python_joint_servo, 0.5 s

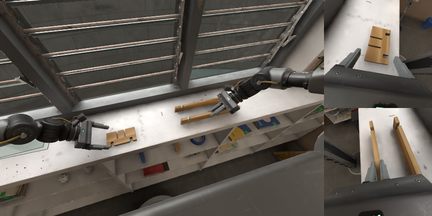R joints 85 66 -117 88 -37 43 -150, 465 -386 45, -1 74 -67, 100 0 0, 12. L joints 81 47 -115 105 -21 14 -124, 474 151 39, 0 -75 -67, -100 0 0, 95. Torso joints 924. Base. Camera 123 -21 614, 61 -17 -78, -27 -96 0
right.servo_j([1.488, 1.157, -2.049, 1.528, -0.644, 0.751, -2.624])
right.gripper.move(0.012)
left.servo_j([1.419, 0.829, -2.014, 1.840, -0.365, 0.252, -2.167])
left.gripper.move(0.095)
torso.move(0.924)
base.move(0.000, 0.000, 0.000)

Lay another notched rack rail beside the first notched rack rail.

right.servo_j([1.464, 1.138, -2.072, 1.499, -0.593, 0.765, -2.622])
right.gripper.move(0.000)
left.servo_j([1.421, 0.829, -2.013, 1.840, -0.366, 0.252, -2.165])
